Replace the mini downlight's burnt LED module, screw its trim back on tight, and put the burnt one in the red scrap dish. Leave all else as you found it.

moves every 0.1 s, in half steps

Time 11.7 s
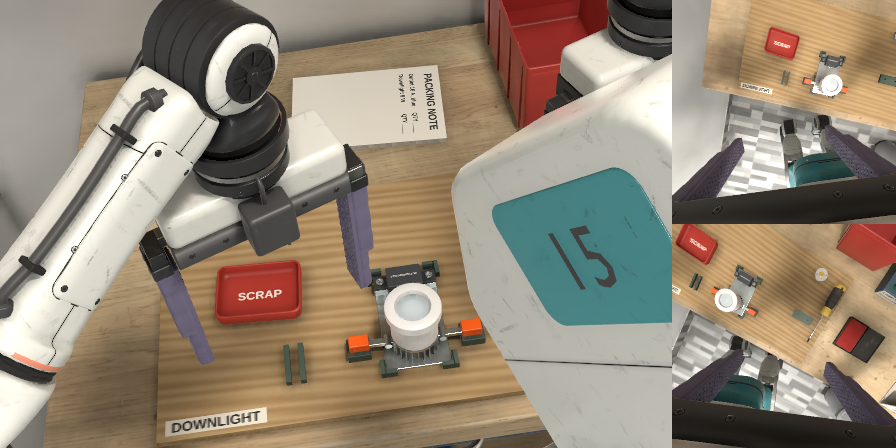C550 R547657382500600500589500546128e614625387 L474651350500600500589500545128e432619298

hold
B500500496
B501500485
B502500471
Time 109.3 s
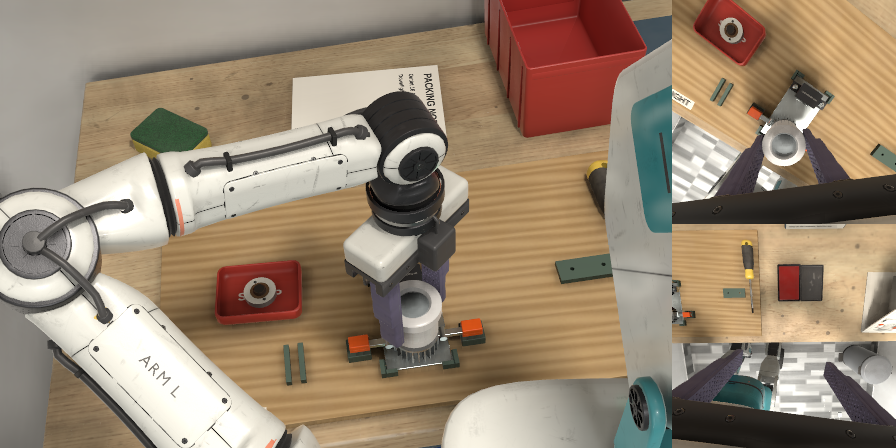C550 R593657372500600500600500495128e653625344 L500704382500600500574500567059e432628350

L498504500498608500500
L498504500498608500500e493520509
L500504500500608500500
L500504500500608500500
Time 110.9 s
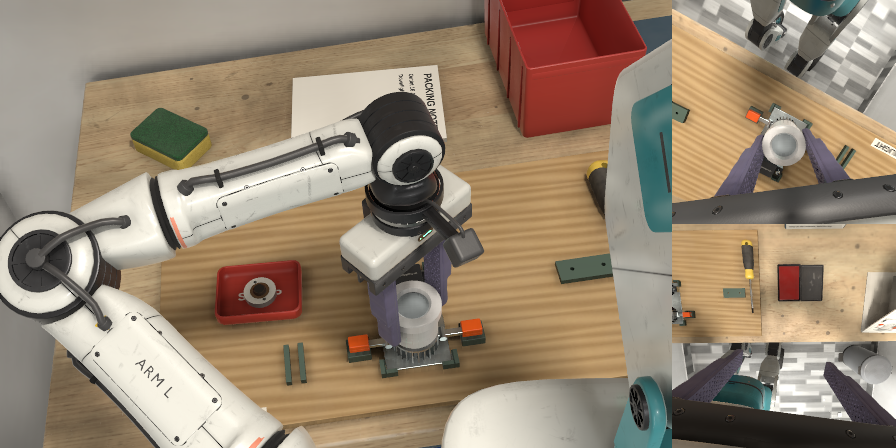C550 R593657372500600500600500495128e653625344 L500704382500600500419500441059e429643357

L500504500500608500500
L500504500500608500500e499514506
L500506500500608500500
L500506500500608500500
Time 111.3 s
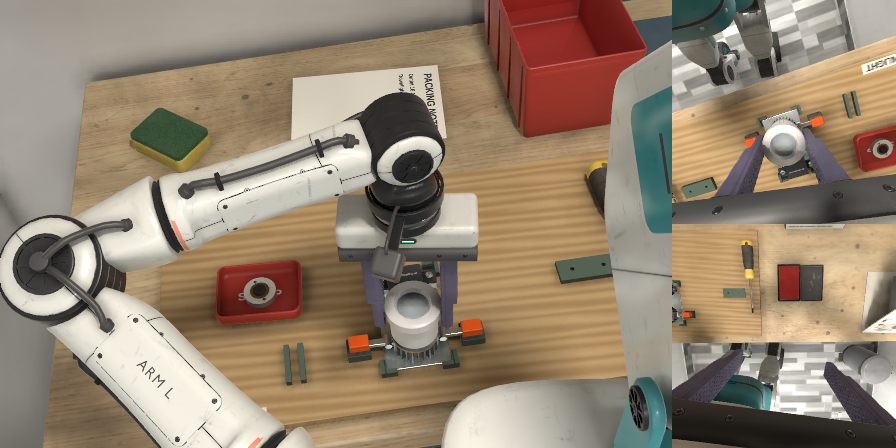C550 R593657372500600500600500495128e653625344 L500704382500600500402500518059e429646359

L500506500500608500500e499514506
L500506500500602500500
L500506500500574500500
L500506500500544500500
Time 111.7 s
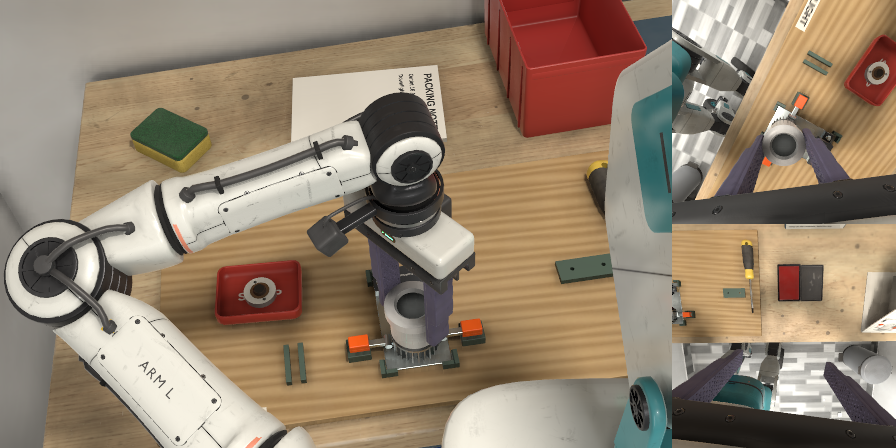C550 R593657372500600500600500495128e653625344 L500704382500600500436500577059e429649360

L500506500500532500500
L500506500500530500500
L500506500500528500500
L500506500500528500500
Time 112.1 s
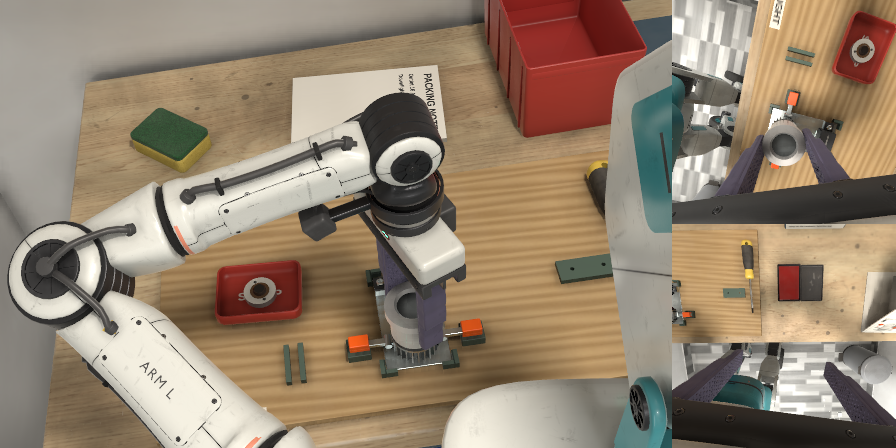C550 R593657372500600500600500495128e653625344 L500704382500600500455500589059e429650361

L500506500500530500500e507538517
L500506500500524500500e510568527
L500506500500512500500
hold
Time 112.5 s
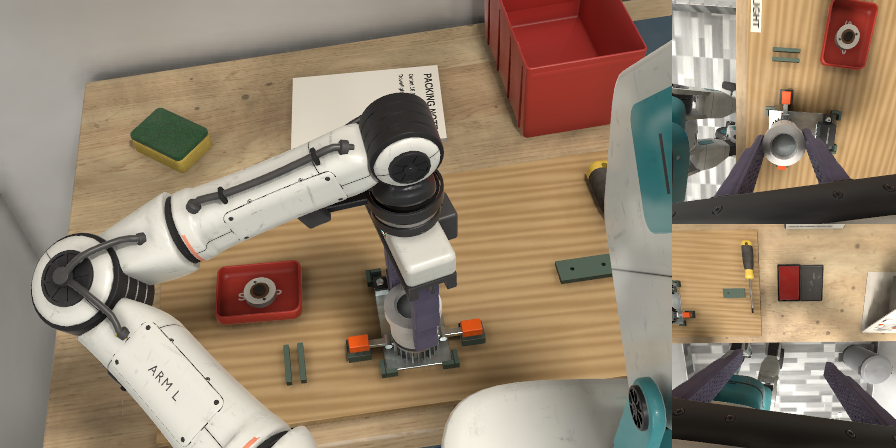C550 R593657372500600500600500495128e653625344 L500704382500600500470500595059e430659364

Le504510504
hold
hold
hold
L500506500500500500514
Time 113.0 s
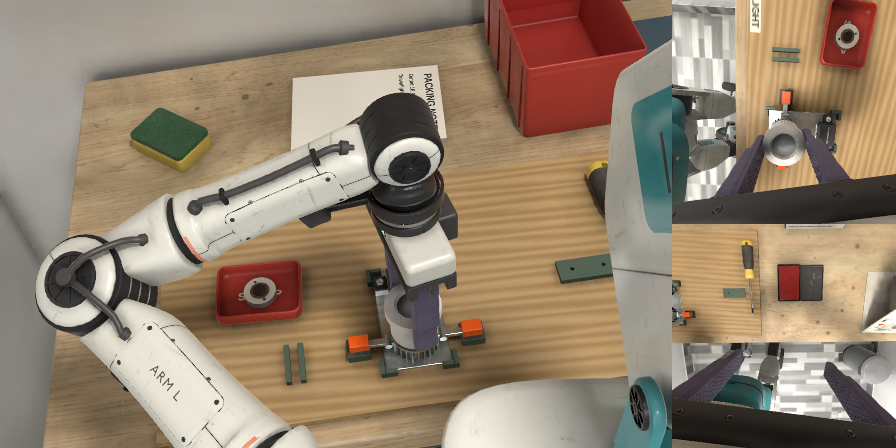C550 R593657372500600500600500495128e653625344 L500704382500600500470500595059e431660365

hold
hold
hold
L500500500500484500500
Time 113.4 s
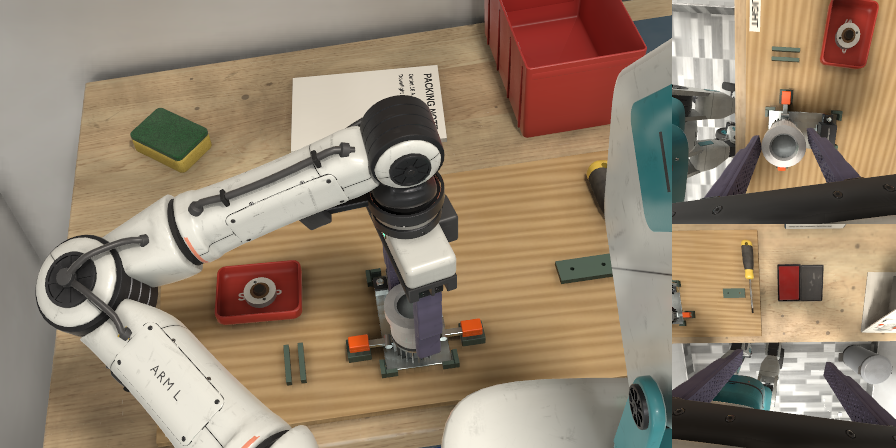C550 R593657372500600500600500495128e653625344 L500705382500600500470500595073e431660365

L500498500500442500500
L500498500500408500500
L500500500500396500500e497484494
L500500500500394500500
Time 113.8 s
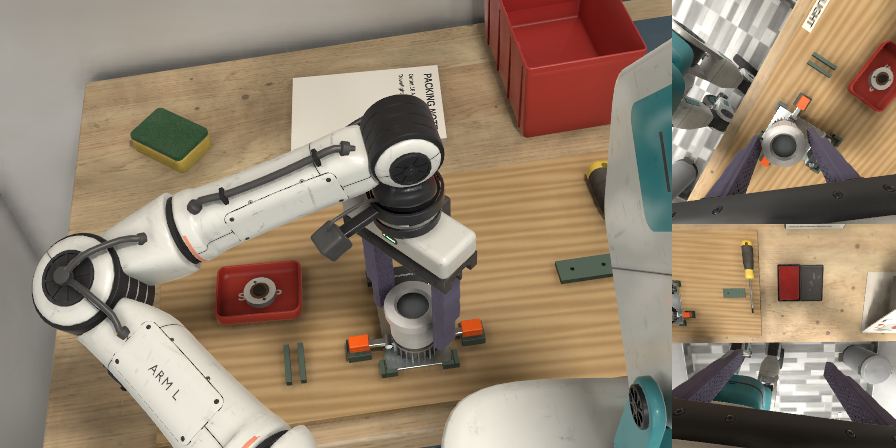C550 R593657372500600500600500495128e653625344 L500705382500600500422500563073e430658364

L500500500500392500500
L500500500500392500500e497488494
L500500500500394500500
L500500500500394500500
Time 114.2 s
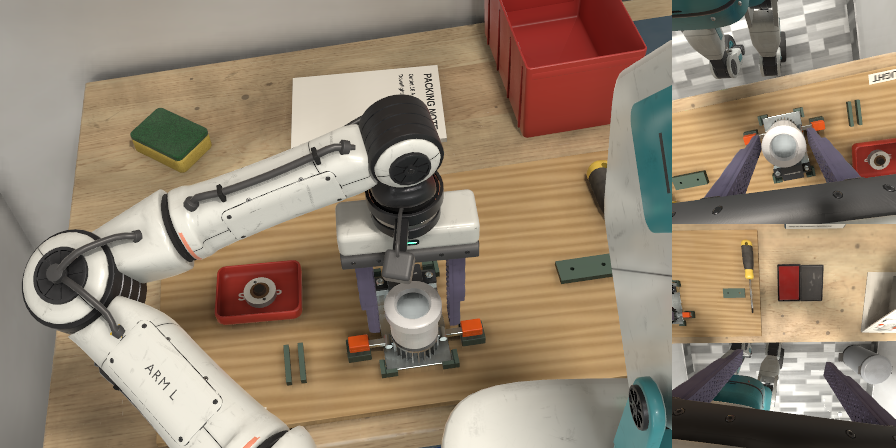C550 R593657372500600500600500495128e653625344 L500705382500600500400500496073e430655363

L500500500500394500500e501482494
L500500500500394502500
L498500500500394502500
L500500500500394500500e499486494
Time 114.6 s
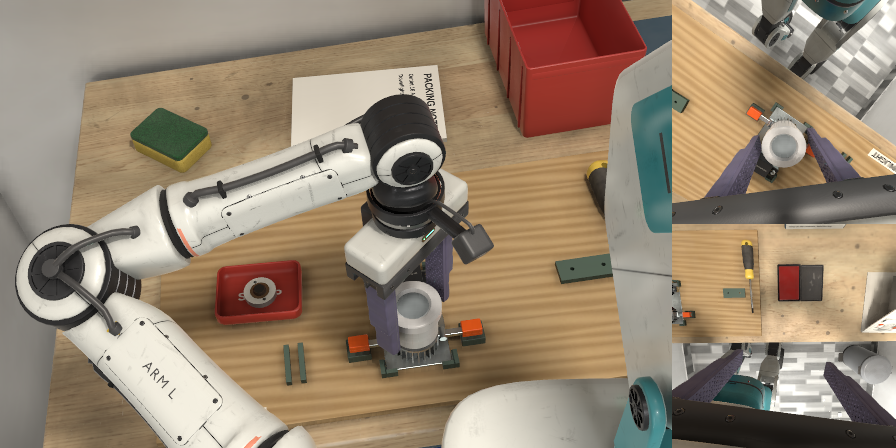C550 R593657372500600500600500495128e653625344 L500705382500600500442500419073e429652362

L500500500500394500500
L500500500500394500500
L500500500500392500500e499484492
L500500500500392500500
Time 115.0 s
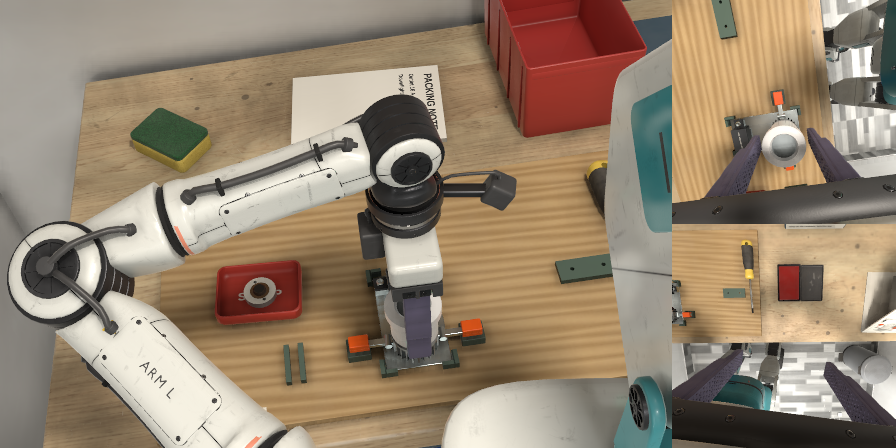C550 R593657372500600500600500495128e653625344 L500705382500600500519500402073e429649360

L500500500500394500500
L500500500500394500500
L500500500500394500500e499482492
L500500500500394500500
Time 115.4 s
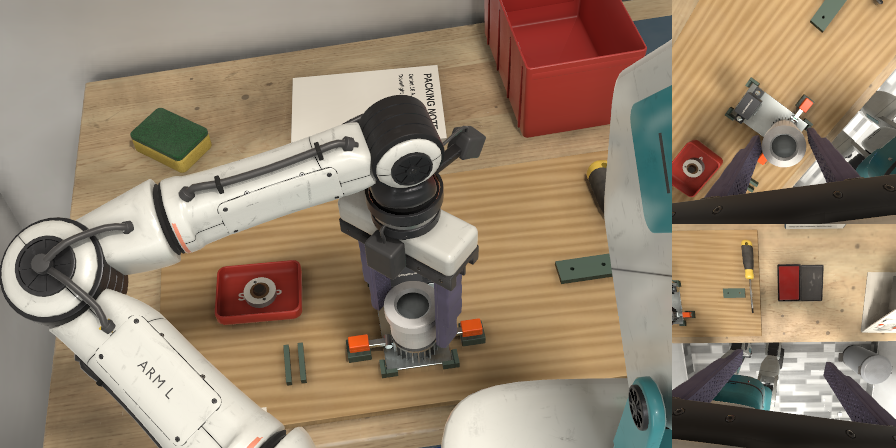C550 R593657372500600500600500495128e653625344 L500705382500600500584500446073e429646359

L500500500500394500500
L500500500500394500500
L500500500500394500500e503482492
L500500500500394500500
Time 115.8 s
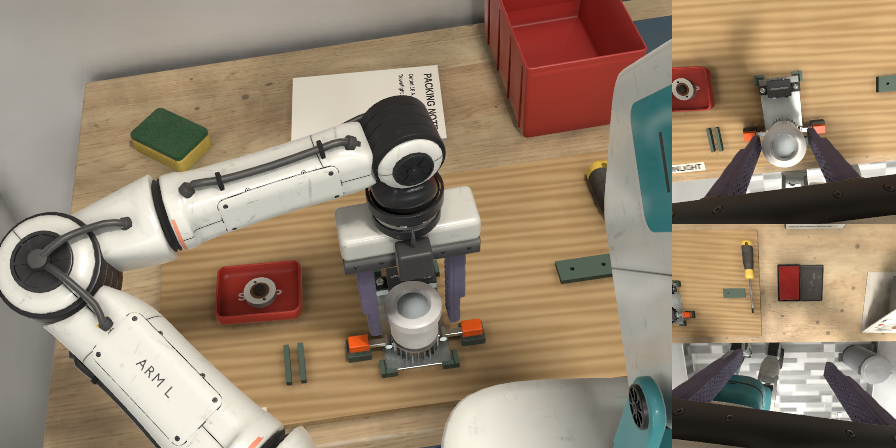C550 R593657372500600500600500495128e653625344 L500705382500600500597500523073e429643358

L500498500500394500500
L500500500500394500500e501482492
L500500500500394500500
L500500500500394500500
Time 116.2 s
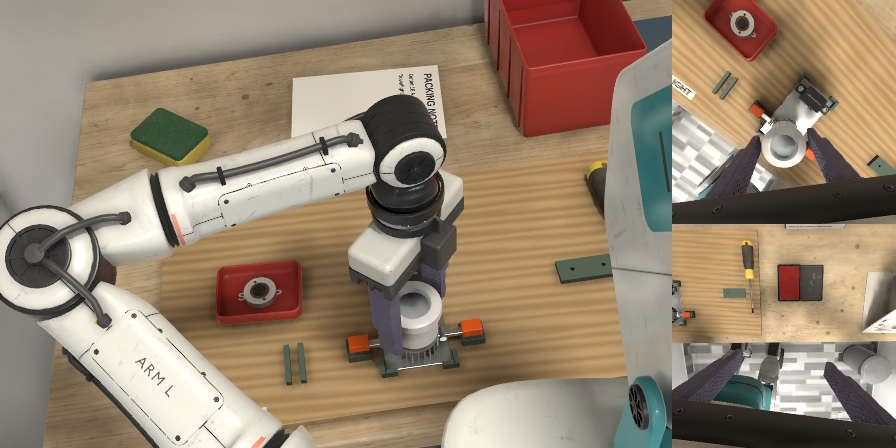C550 R593657372500600500600500495128e653625344 L500705382500600500550500586073e430639356

L500500500500394500500e503482490
L500500500500404500500
L502500500500432500500e505472486
L502500498500458500500e519432468
